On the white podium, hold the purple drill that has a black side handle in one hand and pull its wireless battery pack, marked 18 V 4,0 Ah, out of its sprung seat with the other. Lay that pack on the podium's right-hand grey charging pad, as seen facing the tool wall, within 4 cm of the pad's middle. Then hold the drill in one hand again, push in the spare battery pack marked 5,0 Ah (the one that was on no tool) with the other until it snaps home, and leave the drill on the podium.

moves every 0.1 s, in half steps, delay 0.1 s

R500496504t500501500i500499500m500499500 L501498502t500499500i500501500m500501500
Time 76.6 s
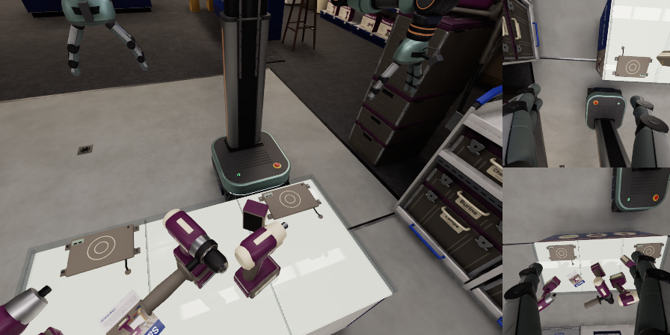C545 R421563396500600500594500534126t500425646i512574647m488574647e384478461 L610586420500600500406500466126t500575645i512426647m488426647e583535494

R504490494497498499500t500509500i500491500m500491500 L504500499499504496500t500491500i500509500m500509500
R512482476495494498500t500512500i500488500m500488500 L507504491496508491500t500488500i500512500m500512500
R519476460493490494500t500511500i500489500m500489500 L511508485495512487500t500489500i500511500m500511500
R524474452493490494500t500507500i500499500m500499500 L514510481493516483500t500493500i500501500m500501500
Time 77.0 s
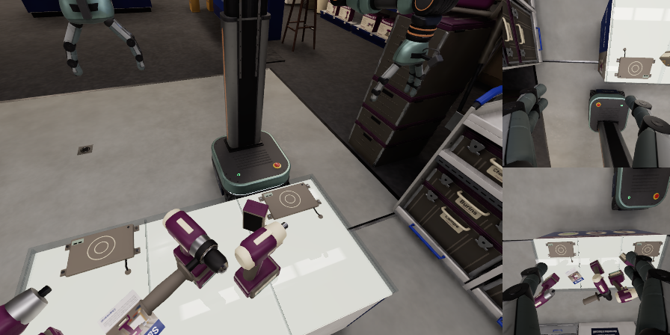C545 R424560391503600498593499537109t500436646i512562647m488562647e387489462 L611587418505600498404505471110t500564646i512437647m488437647e582535494

R526470447492490497500t500504502i500496501m500496501 L516510476492520480500t500496502i500504501m500504501
R531468443492488497500t500497500i500497500m500497500 L519510473490524476500t500502500i500504500m500504500
R534466439494488496500t500500499i500497499m500497499 L521508470492526473500t500500499i500504499m500504499
R537466436494488496500t500501498i500498499m500498499 L522508470493526471500t500499498i500503499m500503499
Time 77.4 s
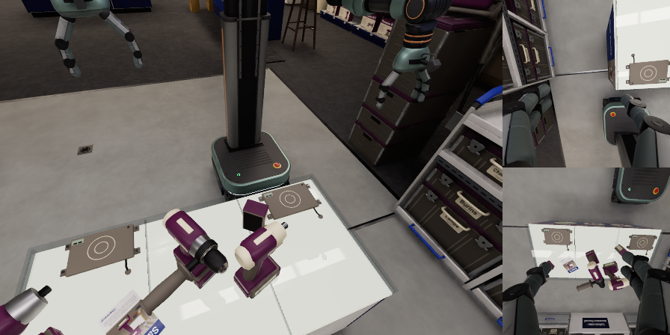C545 R429555380506600494590497544105t500438647i512559647m488559647e394502459 L615589412519598492403517484105t500562647i512441647m488441647e579535493

R536468438495488498500t500503500i500501500m500501500 L521508470491526471500t500498500i500500499m500500499
R536468438497488497500t500512501i500491501m500491501 L521508470491528471500t500489501i500509501m500509501
R538464440497488497500t500502500i500499500m500499500 L517506472493528471500t500498500i500500501m500500501
R539464441497490499500t500505500i500495500m500495500 L517504472493528471500i500499500m500499500
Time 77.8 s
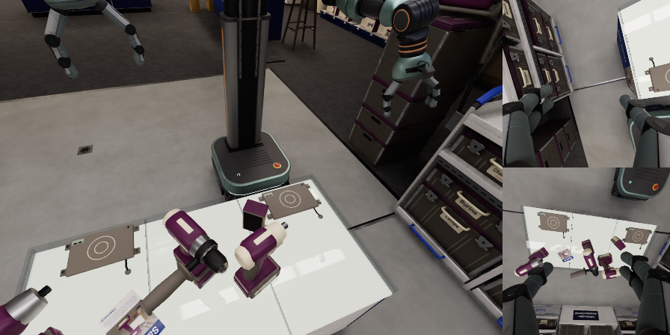C545 R436549367510599492586496552095t500444646i512556647m488556647e410513447 L619591405536592481407536501095t500557646i512445647m488445647e576536493

R539466441498490501500t500496499i500503499m500503499 L516506474491528471500
R541464441497488499500t500497499 L516506474491528471500
R543462444497488499500 L514504475493526471500
R543460444498490501500i500502500m500502500 L512502476493528471500
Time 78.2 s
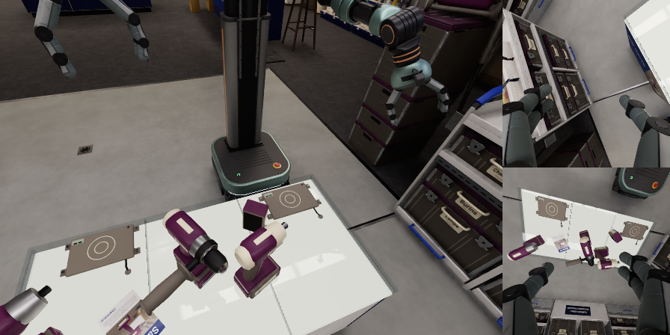C545 R444542354511599492581495558098t500442646i512557647m488557647e426512434 L623592399549582469418555516099t500559646i512442647m488442647e573536494

R544460444496490501500t500499500 L510502477493528471500
R545460446496488501500 L509500479492528473500
R546458447496488501500 L507498480492530473500
R547456451497488503500 L505498481493530472500
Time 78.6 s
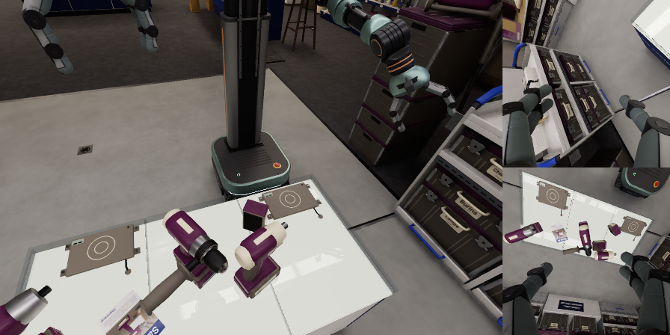C545 R453535342512599492576496565101t500441645i512558647m488558647e440505423 L625592393556569455435571528100t500559645i512442647m488442647e571537495

R543458457497488503500 L505496481493530472500
R538464466496490501500 L504494483492530473500
R534468472496492501500 L502492484492530473500
R532470477496492501500 L500492485492530475500
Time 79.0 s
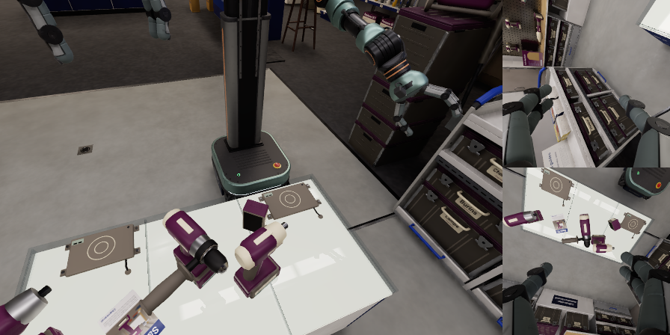C545 R462527333511599491571498571101t500441645i512558647m488558647e452492416 L626592389557556440457583536100t500559645i512442647m488442647e571538498

R522476485497494503500 L499490486492530475500
L499490487494532474500
L497488488495532476500
L496486489493534477500
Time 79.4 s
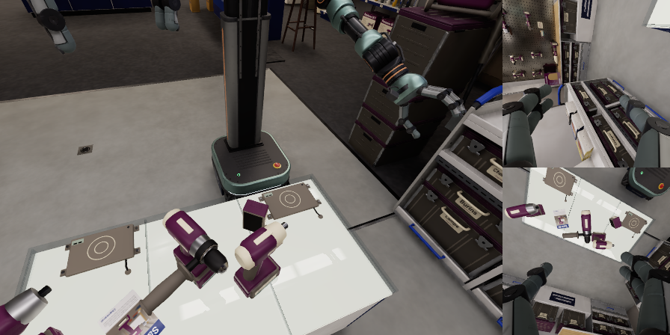C545 R465524330510599490568500573101t500441645i512558647m488558647e456485413 L625589384550542424484591539100t500559645i512442647m488442647e574540502

L494486490493534477500
L494486491493534477500
L494484491493532477500
L497482493491532478500
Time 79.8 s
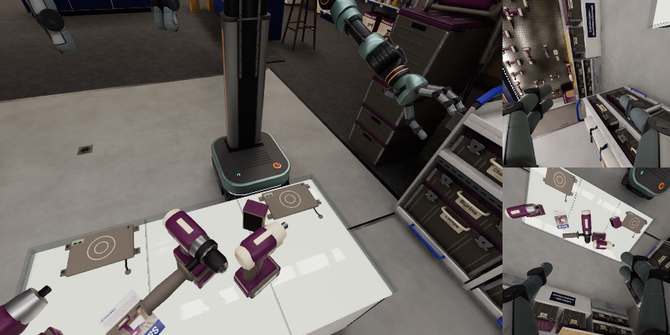C545 R465524330510599490568500573101t500441645i512558647m488558647e456485413 L623587382536531412509593536100t500559645i512442647m488442647e578540504

L493480494492534480500
L494480496494534479500
L490478497494534479500
L490476497493534477500
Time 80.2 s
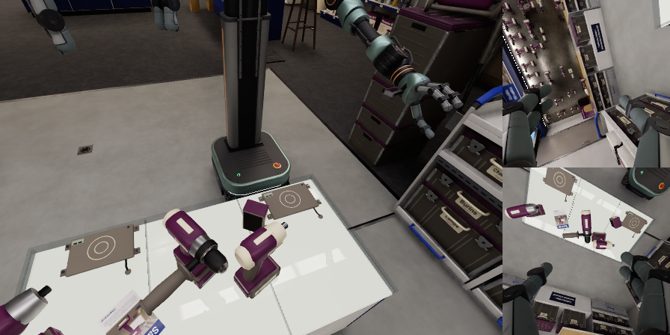C545 R465524330510599490568500573101t500441645i512558647m488558647e456485413 L622583380519522404530591527100t500559645i512442647m488442647e584540505

L490476497493534477500
L490474497495532476500
L488474498495532476500
L484474498497534475500
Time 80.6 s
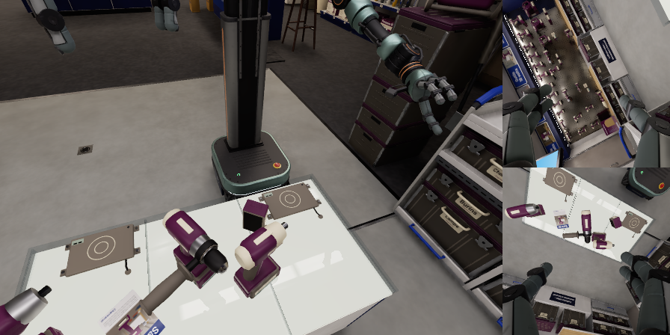C545 R465524330510599490568500573101t500441645i512558647m488558647e456485413 L619579379502517402548586516100t500559645i512442647m488442647e588539504

L484474498497534477500
L484472498497532477500
L483470496497532475500
L482470498499532475500
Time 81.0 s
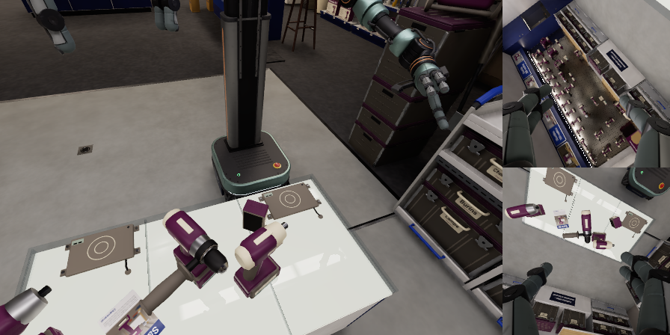C545 R465524330510599490568500573101t500441645i512558647m488558647e456485413 L615574378482517403564577501100t500559645i512442647m488442647e593537502

L482468498499532477500
L482468498501532476500
L481466497500534474500
L480468497500532474500
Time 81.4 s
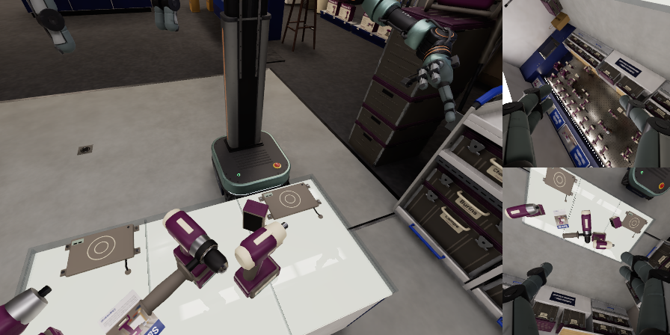C545 R465524330510599490568500573101t500441645i512558647m488558647e456485413 L611568377464522409575565485100t500559645i512442647m488442647e597534499

L485474500501524480500
L492486501501512491500
hold
hold
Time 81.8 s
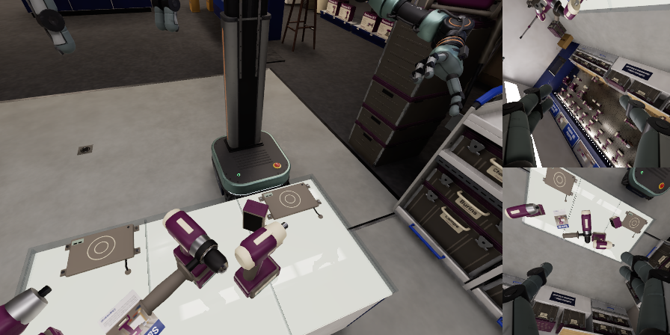C545 R465524330510599490568500573101t500441645i512558647m488558647e456485413 L609565377454527415579556475100t500559645i512442647m488442647e600531495

hold
L501496502
hold
R500496506 L500492504
hold
R498496507
hold
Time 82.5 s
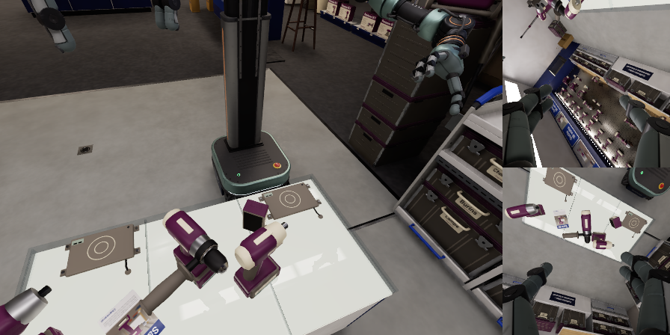C545 R465523330510599490568500573101t500441645i512558647m488558647e456485413 L609564377454527415579556475100t500559645i512442647m488442647e600531496

R500498504
hold
R501502504 L501500502
R500508504e502504499 L501508502e502506493
R500516506e502514499 L499514503e500516494
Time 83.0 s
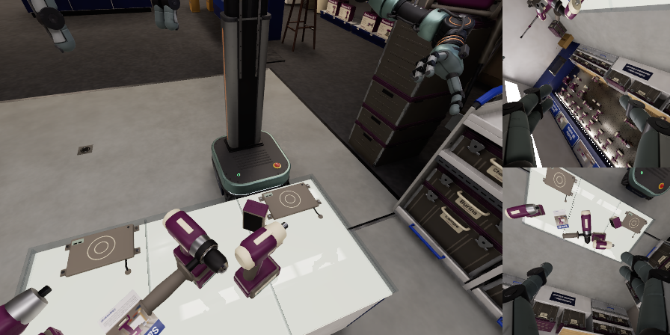C545 R465524330510599490568500573101t500441645i512558647m488558647e456485413 L609564377454527415579556475100t500559645i512442647m488442647e600531496

R500522504e501520497 L499522503e500524496
R500528504e501524497 L499528503e500528494
R500536504e501532497 L499536503e502534493
R500542504e502536499 L499542503e502538493
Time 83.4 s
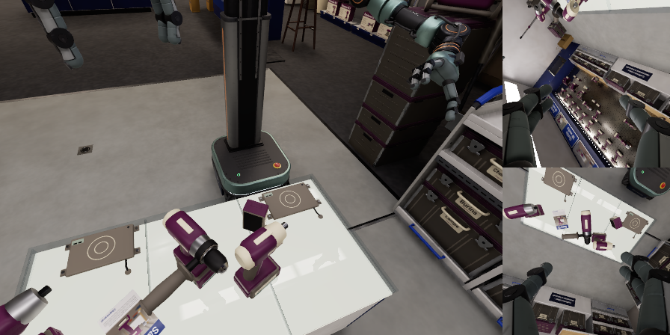C545 R465530330510599490568500573101t500441645i512558647m488558647e456493413 L609570377454527415579556475100t500559645i512442647m488442647e600538496

R500548504e502540499 L501548502e501538491
R500548504e502540499 L501548502e501538491
R500544504e502538499 L499544503e502538493
R500538504e501534497 L499540503e500538494
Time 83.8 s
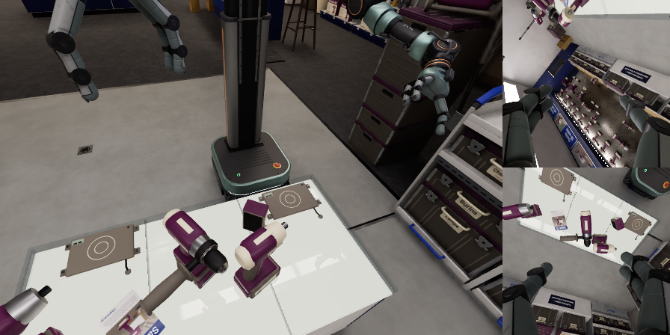C545 R465539330510599490568500573101t500441645i512558647m488558647e456500414 L609579377454527415579556475100t500559645i512442647m488442647e600544495

R500538504e501534497 L499540503e500538496
R501538504e501534497 L499538503e500538496
R501536504e503534497 L499536503e500540496
R500540504e501536497 L499540503e500542496
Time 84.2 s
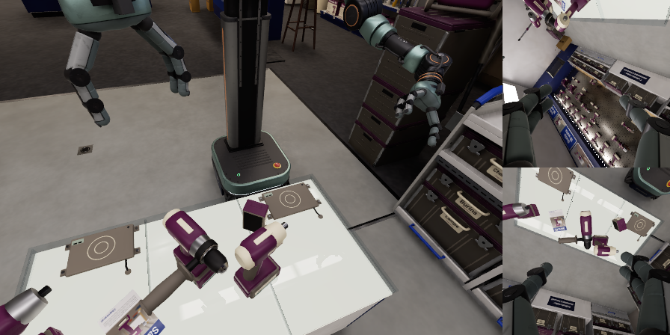C545 R465547330510599490568500573101t500441645i512558647m488558647e456508414 L609588377454527415579556475100t500559645i512442647m488442647e600553495

R500542504e501538497 L501542502e502540495
R500540504e501536497 L501540502e502540495
R500540504e502538499 L501540502e502540495
R500540504e501538497 L500540504e500542496
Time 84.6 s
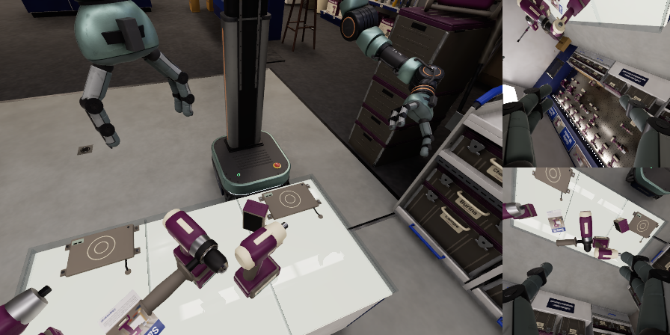C545 R465556330510599490568500573101t500441645i512558647m488558647e456517414 L609597376454527415579556475100t500559645i512442647m488442647e600562495

R500540504e501536497 L500538504e500540496
R501538502e501534497 L499540503e500540496
R501542502e502536499 L501542502e502540493
R500544504e502540499 L501542502e500542494
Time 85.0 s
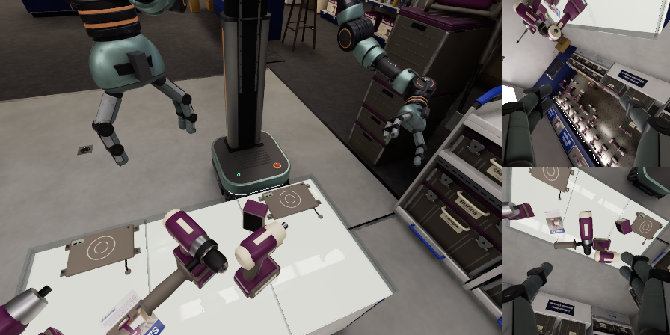C545 R465565330510599490568500573101t500441645i512558647m488558647e456526414 L609606377454527415579556475100t500559645i512442647m488442647e600570495

R500540504e502540499 L499540503e500540496
R500538504e501536497 L499538503e500540496
R500542504e502538499 L499544503e500540494
R500542504e502538499 L501542502e500540494
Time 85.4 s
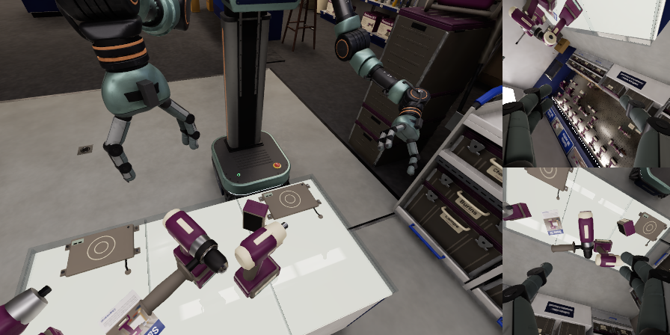C545 R465574330510599490568500573101t500441645i512558647m488558647e456535414 L609615377454527415579556475100t500559645i512442647m488442647e600579495

R501540502e502536499 L499540503e500540496
R501538502e501536497 L499538503e500540496
R500540504e502538499 L499540503e500540496
R500540504e502538499 L501540502e500540496
